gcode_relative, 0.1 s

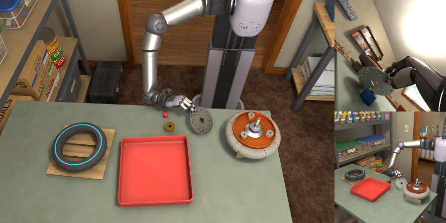R 466 -234 67, 41 80 -44, 17 41 90, 0, tips 10 33 103, 19 44 104, 2 44 104, -8 36 47. Base. Camera 1129 -301 984, -58 -3 -81, -5 100 0

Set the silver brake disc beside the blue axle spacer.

G91 G1 X-2.2 Y-2.8 Z-6.3 A-1.6 B0.7 C-0.4 S0.0
M100 (thumb) 0.4 0.9 0.2
M100 (index) 0.8 1.0 2.0
